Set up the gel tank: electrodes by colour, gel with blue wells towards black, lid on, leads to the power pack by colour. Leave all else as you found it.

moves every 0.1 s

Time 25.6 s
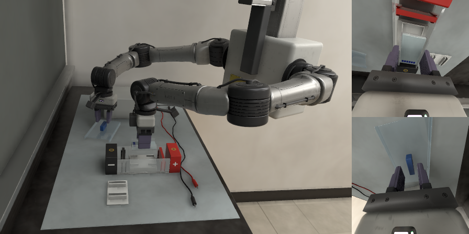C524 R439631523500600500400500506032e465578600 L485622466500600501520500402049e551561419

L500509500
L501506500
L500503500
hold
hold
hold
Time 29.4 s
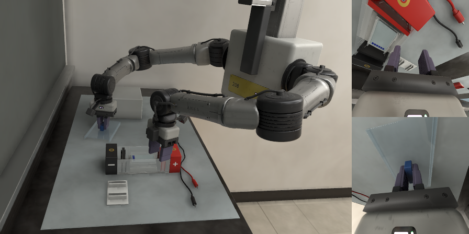C524 R439638523500600500400500506013e465581600 L501623451495600498571502430039e566562406

L537502468498462500500e535494479
L536503468498462500500
L537507468498462500500
L537509467498463500500
L535515469499464499500
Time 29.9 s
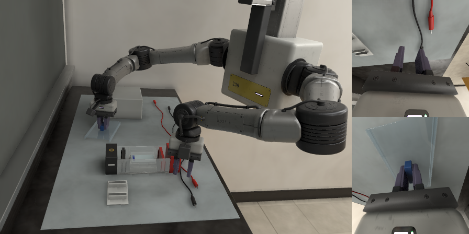C524 R439638523500600500400500506013e465581600 L519626434499600492599501489028e585561395

L531520473499468499500e530507490
L521522482499478499500
L511519491499488500500
L504512497
L501504499
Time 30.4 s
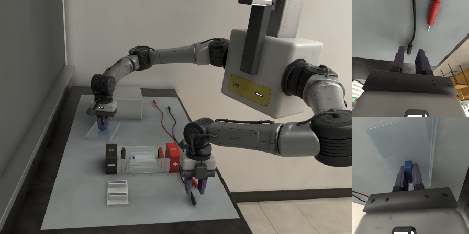C524 R439638523500600500400500506013e465581600 L527635427501600491598500517028e594565392

hold
hold
R500495500
R500487500
R502475496499502500500e497487499
R507466491499506500500
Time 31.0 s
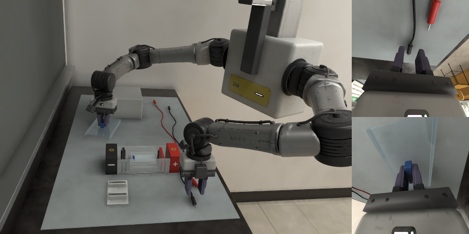C524 R439633523500600500400500507013e465579600 L527635427501600491599500517028e594565392

R517460479500514500500
R528461466500522500500
R537468455500528500500
R541477451500531500500
R542485450500533500500e498498452
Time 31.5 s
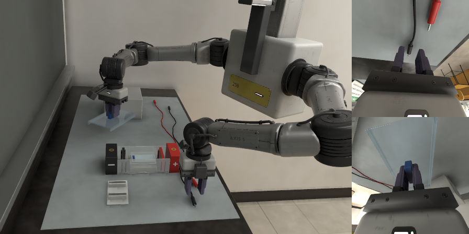C524 R453616505499600500411500545013e462574586 L527635427501600491599500517028e594565392

R543490449500534500500e500497450
R543495449500535500500
R543499449500535500500
R543501450500534500500
R541505452500532500500
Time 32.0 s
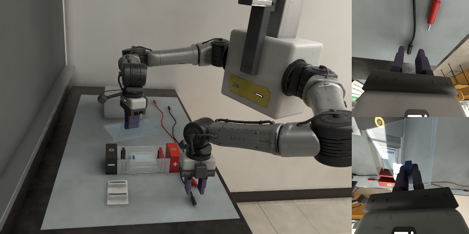C524 R475614478499600501452499588013e464575558 L527635427501600491599500517028e594565392

R533508461499526500500
R524510472499519500500
R512512486500511500500
R504512495
R500509500
